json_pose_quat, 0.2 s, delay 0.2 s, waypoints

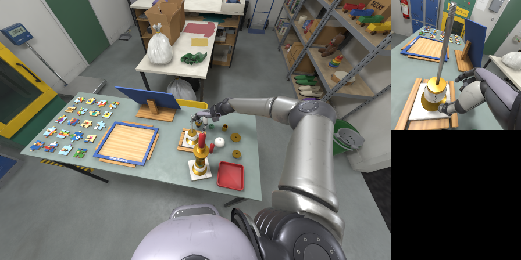R 517 -53 104, -35 36 -87, 71 71 0, 41, tips 13 3 105, 13 75 105, 5 37 62, -8 34 55. Base. Head -5 57. Camera 122 -8 679, 55 -5 -84, -9 -100 0
{"arm": {"position": [0.517, -0.053, 0.104], "rotation": [0.239, -0.371, -0.892, -0.100], "gripper": 0.041, "thumb": [0.013, 0.003, 0.105], "index": [0.013, 0.075, 0.105], "middle": [0.005, 0.037, 0.062], "ring": [-0.008, 0.034, 0.055]}, "base": [0.000, 0.000, 0.000], "head": [-0.091, 0.987]}

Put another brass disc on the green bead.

{"arm": {"position": [0.492, -0.027, 0.097], "rotation": [0.242, -0.345, -0.902, -0.094], "gripper": 0.042, "thumb": [0.013, 0.002, 0.104]}, "base": [0.001, 0.000, 0.001], "head": [-0.089, 0.985]}
